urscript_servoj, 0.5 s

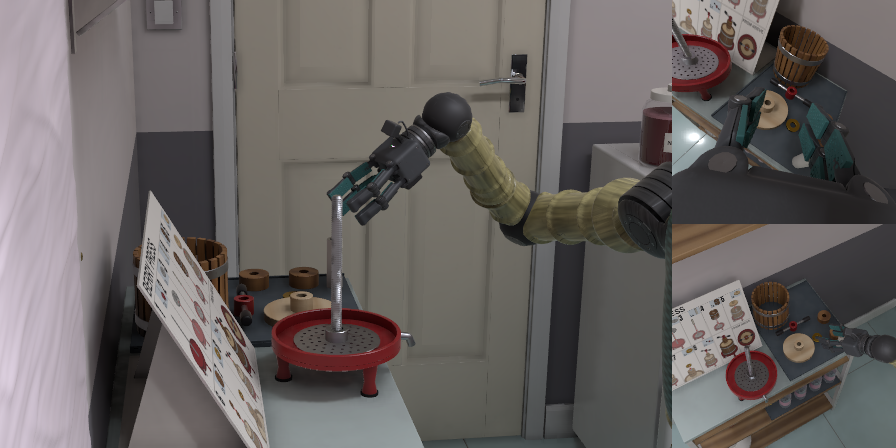R joints 150 112 64 141 74 76 29, 519 -490 185, 82 5 -57, 6 -100 0, 56. Torso joints 423. Camera 1325 1150 685, -41 -87 -28, -90 43 1
servoj([2.6115, 1.9572, 1.1163, 2.4668, 1.2897, 1.3318, 0.5066])
rq_move(127)
set_torso([0.423])

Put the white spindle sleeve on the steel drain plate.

servoj([2.5794, 2.1287, 1.1867, 2.3848, 1.3612, 1.3378, 0.2204])
